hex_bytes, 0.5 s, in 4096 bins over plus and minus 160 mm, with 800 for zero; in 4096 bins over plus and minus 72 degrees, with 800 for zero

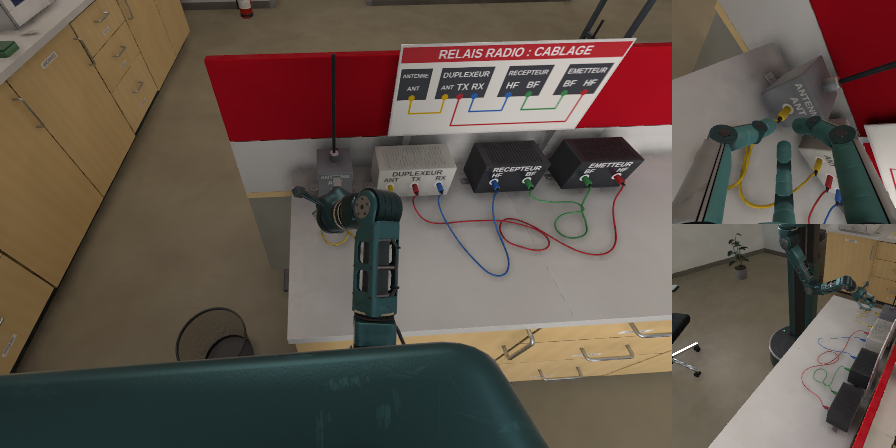R 0 571 522, -4 56 83, 85 -41 32, 24, tips 0 -20 152, 18 10 152, -18 10 152. Base. Head 86 52. Camera 653, 0 79 61, 100 0 0

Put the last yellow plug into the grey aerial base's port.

7F67F97A08117F57F2CB18007B980683E8268017BD821805800800800800800
